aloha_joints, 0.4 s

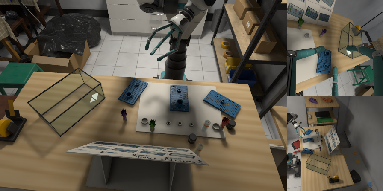R joints 153 12 -115 126 -80 100 40, 435 -142 257, 54 -61 -58, -63 -75 19, 69, tips 0 -39 200, 36 21 200, -36 21 200. Torso joints 239. Base. Camera 1099 -83 795, -61 -10 -79, -14 99 -2
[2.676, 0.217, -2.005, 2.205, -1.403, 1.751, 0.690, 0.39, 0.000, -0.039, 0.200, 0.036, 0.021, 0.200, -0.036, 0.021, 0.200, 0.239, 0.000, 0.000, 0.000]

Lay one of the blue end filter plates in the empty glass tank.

[2.560, 0.441, -2.094, 2.174, -1.466, 1.645, 0.583, 0.27, 0.000, -0.027, 0.199, 0.025, 0.015, 0.199, -0.025, 0.015, 0.199, 0.239, 0.000, 0.000, 0.000]
